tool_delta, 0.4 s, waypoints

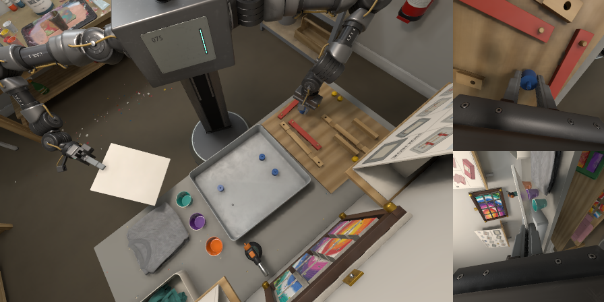R -607 716 246, 83 31 -46, -32 95 8, 3. L 249 873 544, 0 100 0, -74 1 68, 26. Base. Camera 915, -13 92 37, 99 14 0

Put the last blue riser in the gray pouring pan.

R500500499500500500497 L549498455500500500474 B500500500
